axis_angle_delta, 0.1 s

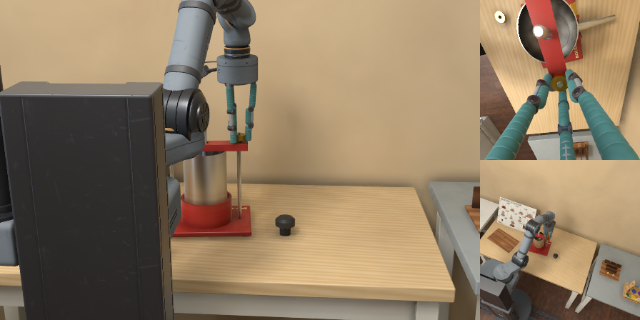R 571 -166 243, 0 0 -100, 83 56 0, 32. Base. Camera -1083 -338 723, 95 10 -31, 10 -100 -1

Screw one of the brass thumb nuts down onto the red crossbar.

position: 0.0 0.0 0.0; rotation: 0.00 -0.02 -1.00 26.5; gripper: 2.4
base: 0.0 0.0 0.0
